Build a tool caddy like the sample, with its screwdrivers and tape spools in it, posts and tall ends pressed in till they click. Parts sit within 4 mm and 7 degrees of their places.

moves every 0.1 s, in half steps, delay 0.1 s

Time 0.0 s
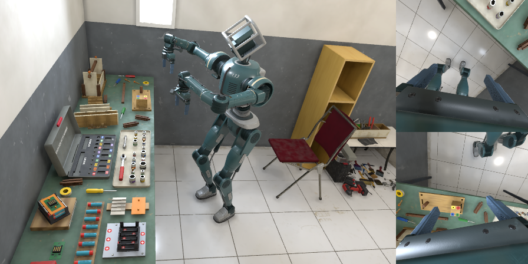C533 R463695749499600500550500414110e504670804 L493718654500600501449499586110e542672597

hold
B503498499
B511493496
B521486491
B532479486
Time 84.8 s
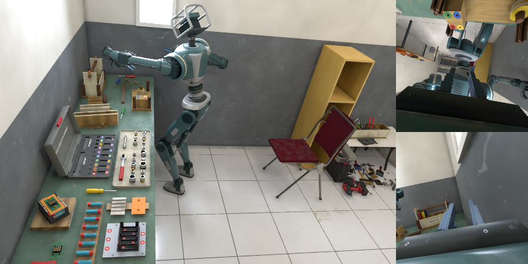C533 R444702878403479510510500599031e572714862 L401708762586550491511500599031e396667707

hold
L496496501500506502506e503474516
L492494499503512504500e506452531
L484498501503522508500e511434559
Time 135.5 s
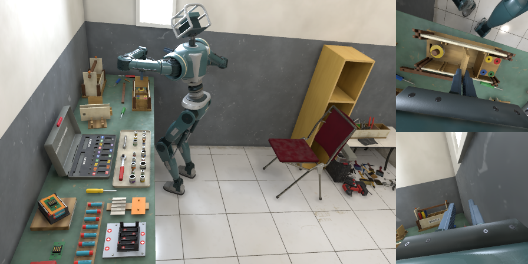C533 R444702878403479510510500599031e573714862 L414730773500600501517501401005e397671699

L500516500
L500514500
L500514500
L500518500
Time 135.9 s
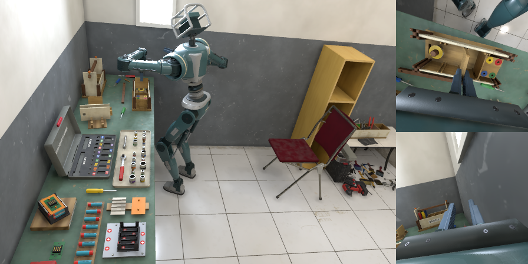C533 R444702878403479510510500599031e573714862 L414733773501600501517501401005e397673699

L500534500
L500550500
L500558500
L500560498
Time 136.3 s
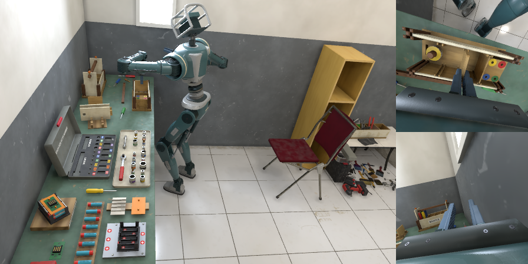C533 R444702878403479510510500599031e573714862 L414741773501600501517501401005e397678700

L500560500
L500556500e500520510
L500542500e500512510
L500524500e501512504
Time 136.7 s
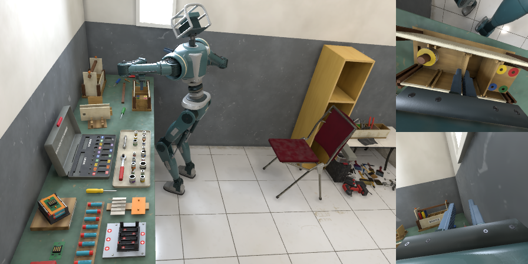C533 R444702878403479510510500599031e572715862 L414753773501600501517500401005e397683701

L500510500e501506504
Le500500502
hold
L500500500500500500500
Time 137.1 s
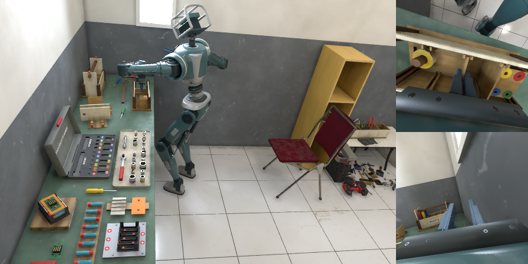C533 R444702878403479510510500599031e572714862 L414755773501600501517501401005e397684701

L500502500500500500510
hold
L500500500
hold
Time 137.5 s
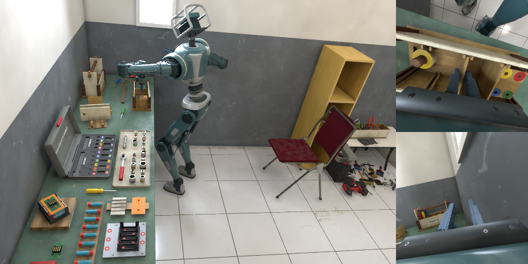C533 R444702878403479510510500599031e572714862 L414755773501600501517500401015e397684701

hold
hold
L500482500
L498464498
L489448494
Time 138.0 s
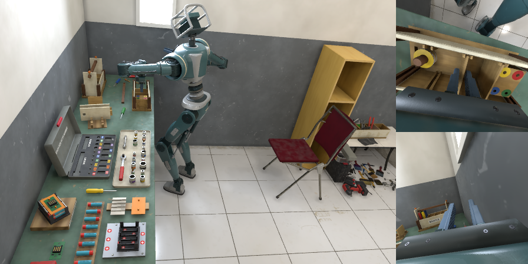C533 R444702878403479510510500599031e572714862 L414752773500600501517501401015e397682700

L473444485500498500503
L443454467500496500500
L418474452500494500500
L407488444500494500500
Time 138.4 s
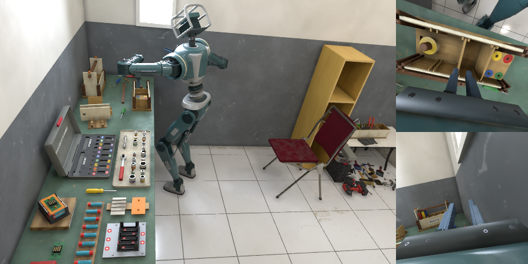C533 R444702878403479510510500599031e572714862 L403742767500600501519501402018e399677691

L405494444498496500500
L405496446498496500500
L403498446500496500500
L403502444500496502500e512496477
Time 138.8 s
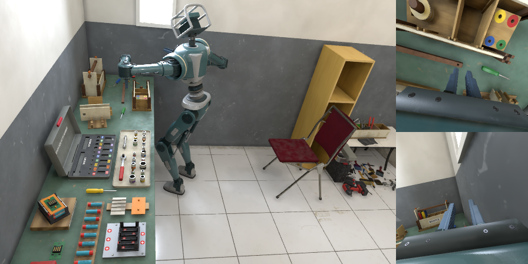C533 R444702878403479510510500599031e573714862 L383741755501600501523500403018e402677683

L403504444500496502500e507496484
L403504446500496502500e504498491
L405506446500496500500
L405510444498496500500
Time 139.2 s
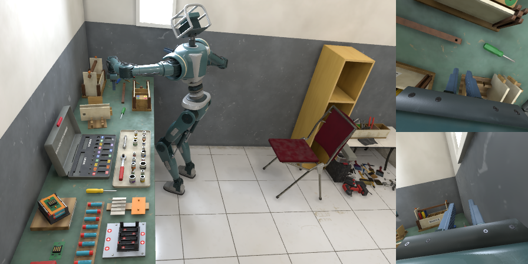C533 R444702878403479510510500599031e572714862 L362742743500600501525501403018e403677680

L405512446498496502500
L407516448500494502500
L414518450500494502500
L434522463
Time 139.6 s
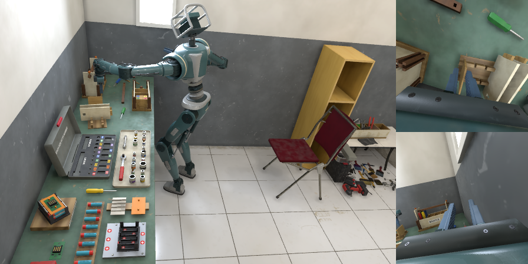C533 R444702878403479510510500599031e572714862 L343745732500600501529501404018e401680685

L460522479498498500500
L482514491
hold
L500500500500500502500
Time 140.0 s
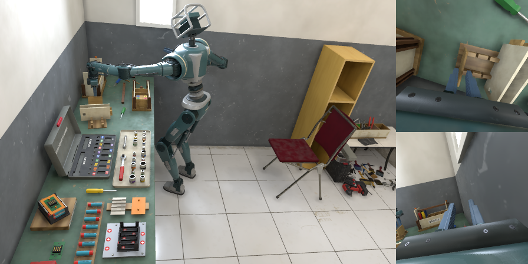C533 R444702878403479510510500599031e572714862 L338749729500600501530500405018e400682688

hold
L500502500
L500510500
L500520500
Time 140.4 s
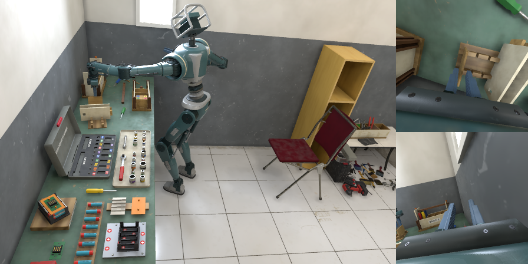C533 R444702878403479510510500599031e572714862 L338749729500600501530501405018e400682688

L500528500
L500534500
L500532500e496508509
L500526500
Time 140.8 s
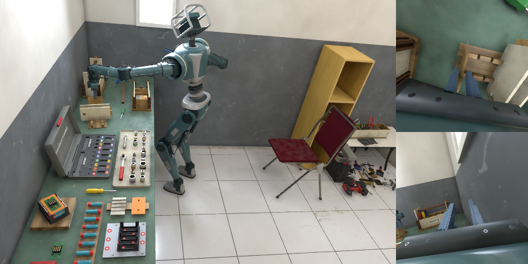C533 R444702878403479510510500599031e572714862 L338756729500600501530501405018e400684689

hold
L500506500
hold
L500500500500500500482
hold
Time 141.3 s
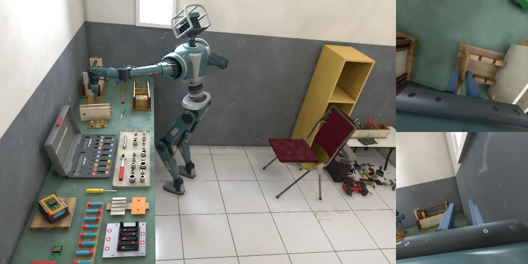C533 R444702878403479510510500599031e572714862 L338758729500600501530501405018e400685690

hold
hold
hold
hold
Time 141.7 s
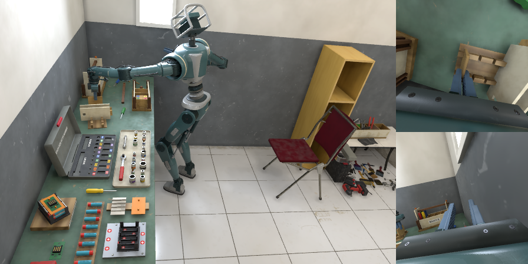C533 R444702878403479510510500599031e572714862 L338757729500600501530501405005e400685690

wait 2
L500482500
L500462502
L505440505
L517430513500502500500
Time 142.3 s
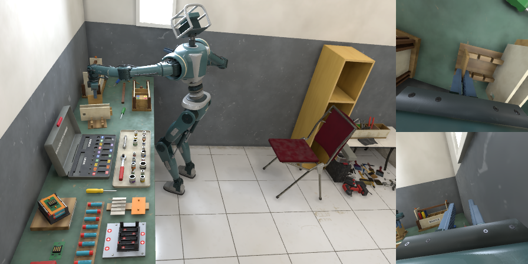C533 R444702878403479510510500599031e572714862 L338751729499600501530501405005e400682688

L541434533500504500500
Re502500500 L567448555500504500500e507470481
L579458567500504498500
L583464568502504498500
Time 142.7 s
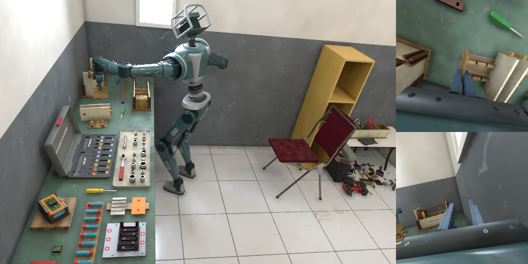C533 R444702878403479510510500599031e572714862 L350739739499600500527501404005e402676684

L586470570502504498500
L586472570500504500500
L586474572500504500500e493486518
L586476572500504498500e490482526
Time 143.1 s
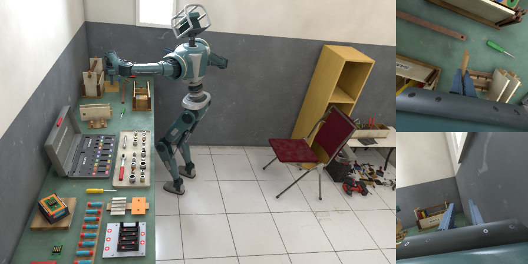C533 R444702878403479510510500599031e572714862 L368732754499600501525501403005e401674686

L586478572500504498500e488482535
L586478572500504498500
L586480572502504500500
L586484570502504500500
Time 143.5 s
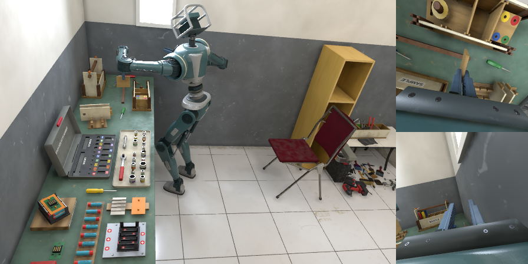C533 R444702878403479510510500599031e572715862 L386728769500600501522501402005e398671694

L586486572500504500500
L586488572500504498500e488482571
L584494572500506498500
L579502565
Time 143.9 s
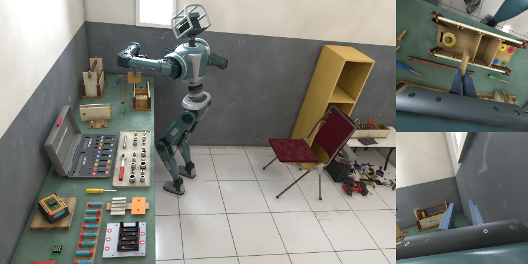C533 R444702878403479510510500599031e572715862 L404726784500600500519500402005e396668709

L555516545500504500500
L526526522
L507522505
hold
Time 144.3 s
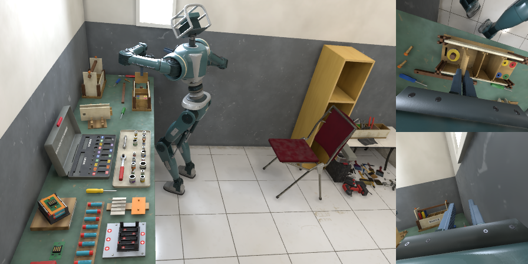C533 R444702878403479510510500599031e572714862 L412730790500600500517500401005e395670716

hold
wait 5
L498506500
L498512498
L500516498
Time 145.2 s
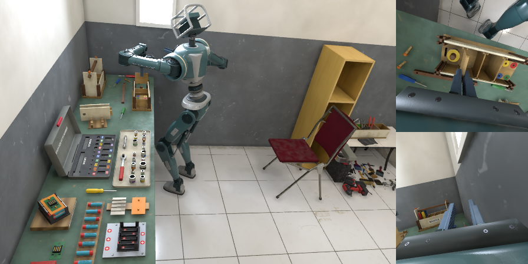C533 R444702878403479510510500599031e572714862 L411730790500600500517500401005e395670716

L502514500
L502514502
L500518502502500500500
L498534500
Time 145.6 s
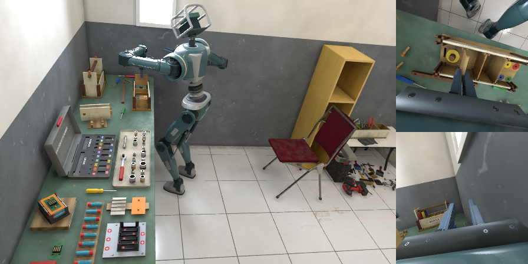C533 R444702878403479510510500599031e572714862 L411734790500600500517500401005e395672716

L500550498
L500558500
L500558500e499522508
L500560500
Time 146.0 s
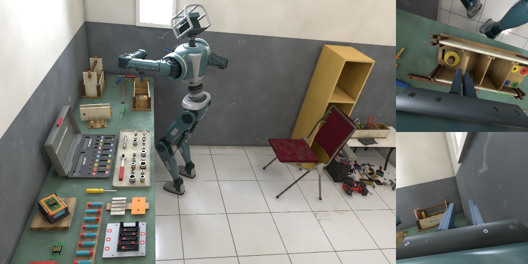C533 R444702878403479510510500599031e572715862 L411744790500600501517501401005e395678717

L500556500
L500542500
L500526500
hold
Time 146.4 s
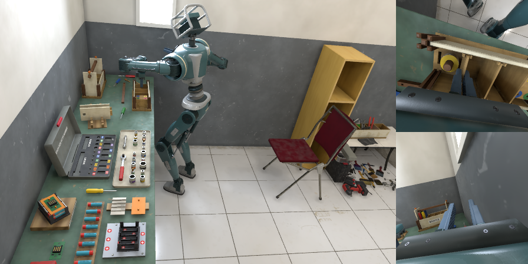C533 R444702878403479510510500599031e572715862 L411754790500600501517501401005e395682717

hold
hold
L500500500500500500510
hold
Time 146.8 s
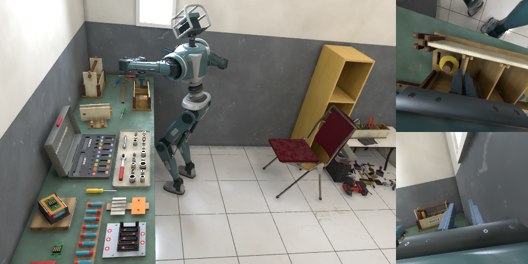C533 R444702878403479510510500599031e572715862 L411755790500600501517501401006e395683717

hold
hold
hold
hold
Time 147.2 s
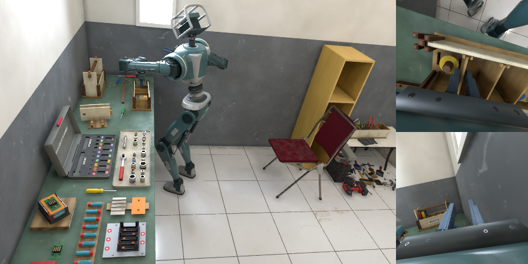C533 R444702878403479510510500599031e572715862 L411755790500600501517501401015e395683717

hold
L500484500
L500464498
L497448494498494500500
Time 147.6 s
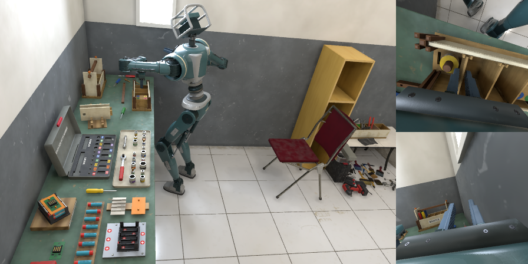C533 R444702878403479510510500599031e572715862 L411751790500600501517501401015e395681717

L496446487494488503517
L490460477491478504500
L486478468489470506500
L480488459487464506500
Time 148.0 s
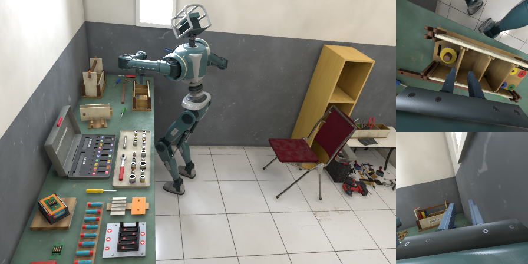C533 R444702878403479510510500599031e572715862 L409743785498600495531496405032e395676715

L479492453485464507500e501482484
L478494447485464507500e502480475
Re500498500 L476496443487464508500
L475500438487464508500
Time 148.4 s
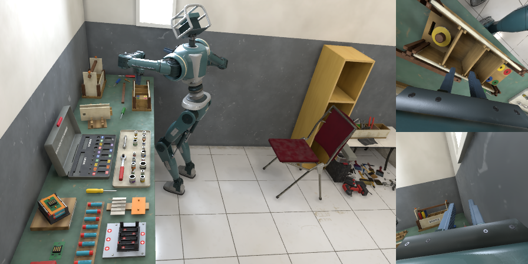C533 R444702878403479510510500599031e572715862 L405742774495599485555490417032e395673710

L472500436485466507500
L474506434485466507500
L472508434487464506500
L474510432487464508500
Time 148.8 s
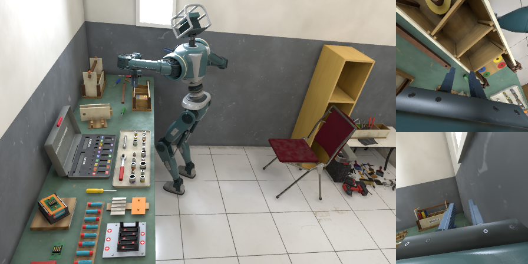C533 R444702878403479510510500599031e572714862 L399743761496596474575486435032e396672702

L474514432485464509500
L474518432485464507500
L474522436487464506500
L477524437487466506500
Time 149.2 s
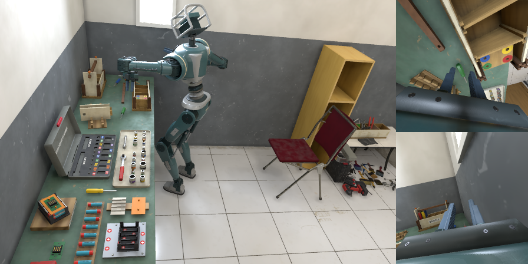C533 R444702878403479510510500599031e572714862 L393746747499593464590485459032e398674694

L479528441485466509500
L480532447485464509500e504508487
L483536452487464506500
L486546458487466506500
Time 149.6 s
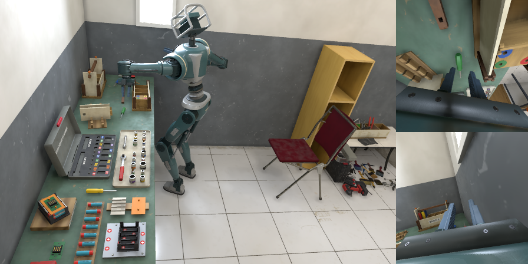C533 R444702878403479510510500599031e572714862 L389753735505589455598487485032e399676691

L489556463487468506500
L493552475491478506500
L498542486496488503500
L499524494
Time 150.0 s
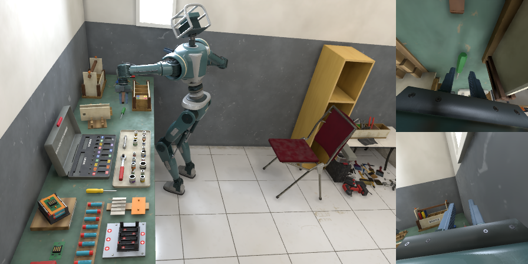C533 R444702878403479510510500599031e572714862 L388763729511586451599489503032e399682691

hold
hold
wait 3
L502500502
hold
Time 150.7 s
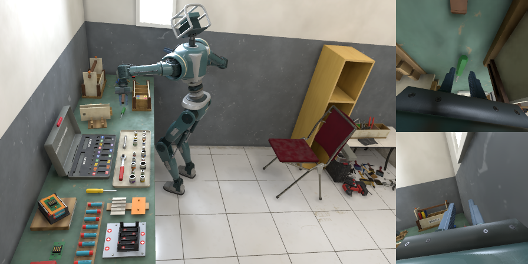C533 R444702878403479510510500599031e572714862 L388764729511586451599489503032e399683691

hold
hold
L500510500
L502520498500502500500
L503528493
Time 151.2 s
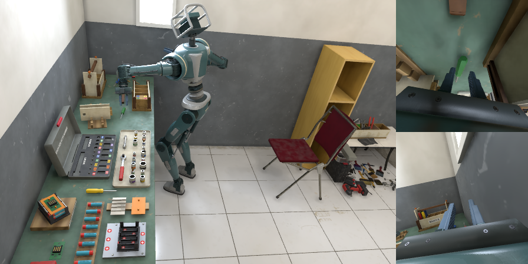C533 R444702878403479510510500599031e572714862 L388766729510586451599489502032e399684692

L503532491
L501530492
L501524494
L501514496
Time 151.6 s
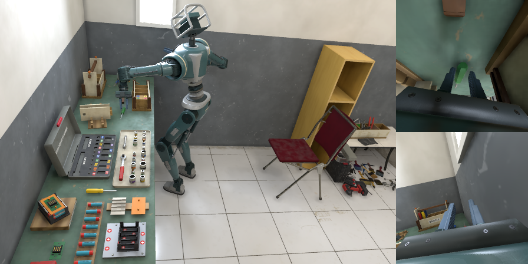C533 R444702878403479510510500599031e572714862 L388772728510586451599489502032e399686692

hold
hold
L500500500500500500468
hold
hold
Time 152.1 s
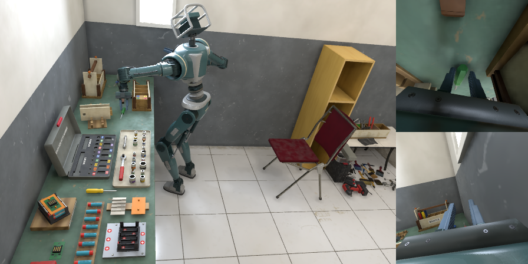C533 R444702878403479510510500599031e572714862 L389773727510586451599489502027e399687692

hold
hold
hold
L500480500
L500458500e500472490
